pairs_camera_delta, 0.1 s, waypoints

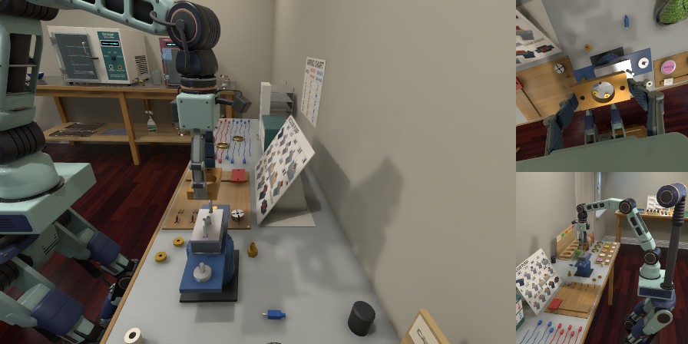R -113 14 515, -4 88 47, 2 47 -88, 104. Base. Camera 514, 3 -88 -47

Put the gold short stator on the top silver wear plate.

position x=+6 y=+22 z=-25 rotation rx=-0.7 ry=+1.6 rz=+0.9 grip=-9 | base forward=+0 left=-1 turn_left=+0.0
